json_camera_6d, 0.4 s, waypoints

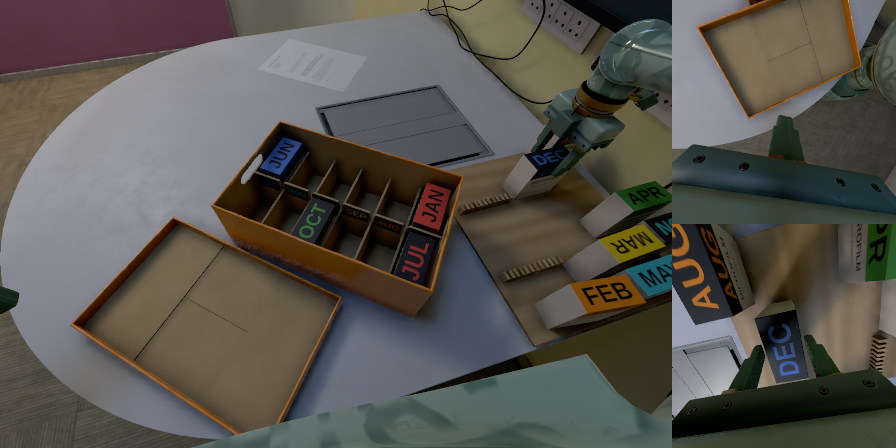R 432 -133 610, 0 53 85, 29 81 -51, 56. L -367 83 327, 25 54 80, 45 66 -60, 0. Base. Head -11 57. Camera 544, 0 -54 -84
{"right": {"position": [0.432, -0.133, 0.610], "rotation": [0.957, -0.247, 0.152, 0.290, 0.810, -0.510], "gripper": 0.056}, "left": {"position": [-0.367, 0.083, 0.327], "rotation": [0.855, -0.513, 0.077, 0.452, 0.664, -0.596], "gripper": 0.000}, "base": [0.000, 0.000, 0.000], "head": [-0.199, 1.001]}

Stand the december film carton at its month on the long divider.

{"right": {"position": [0.432, -0.133, 0.610], "rotation": [0.957, -0.247, 0.152, 0.289, 0.810, -0.509], "gripper": 0.042}, "left": {"position": [-0.367, 0.083, 0.327], "rotation": [0.855, -0.513, 0.077, 0.452, 0.664, -0.596], "gripper": 0.000}, "base": [0.000, 0.000, 0.000], "head": [-0.199, 1.000]}
